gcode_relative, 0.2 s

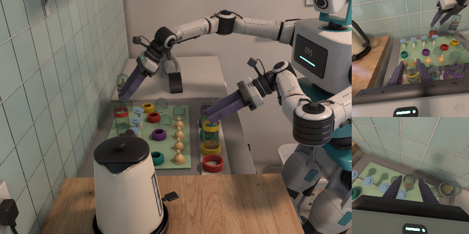R 761 -187 149, 64 5 -77, 7 -100 0, 58. L 487 52 148, 85 -11 -51, -13 -99 0, 44. Base. Camera 738 1024 679, -12 -87 -47, -99 16 -4

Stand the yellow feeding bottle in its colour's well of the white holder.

T1 G91 G1 X6.7 Y1.4 Z-3.1
T2 G91 G1 X0.1 Y0.3 Z-6.1 A0.0 B0.0 C0.0 S35.9
